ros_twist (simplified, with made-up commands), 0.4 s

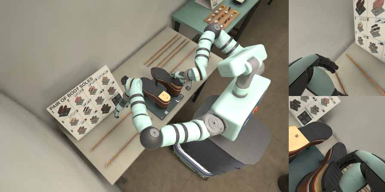R 390 60 222, 0 -6 -100, 100 1 0, 57, tips 12 4 105, 18 73 105, 3 74 105. L 509 422 215, 3 -1 -100, 0 -100 1, 67, tips 13 0 105, 17 -79 105, 4 -79 106. Base. Camera 135 639 1158, 32 -35 -88, -74 -67 -1

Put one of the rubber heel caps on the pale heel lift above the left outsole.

right_twist: {linear: {x: -0.001, y: 0.002, z: -0.012}, angular: {x: -0.19, y: 0.00, z: 0.03}}
right_gripper: {position: 0.042}
right_thumb: {thumb_x: 0.000, thumb_y: 0.000, thumb_z: 0.000}
right_index: {index_x: 0.000, index_y: 0.000, index_z: 0.000}
right_middle: {middle_x: 0.000, middle_y: 0.000, middle_z: 0.000}
left_twist: {linear: {x: 0.000, y: 0.000, z: 0.000}, angular: {x: 0.00, y: 0.00, z: 0.00}}
left_gripper: {position: 0.067}
left_thumb: {thumb_x: 0.000, thumb_y: 0.000, thumb_z: 0.000}
left_index: {index_x: 0.000, index_y: 0.000, index_z: 0.000}
left_middle: {middle_x: 0.000, middle_y: 0.000, middle_z: 0.000}
cmd_vel: {linear: {x: 0.000, y: 0.000}, angular: {z: 0.000}}
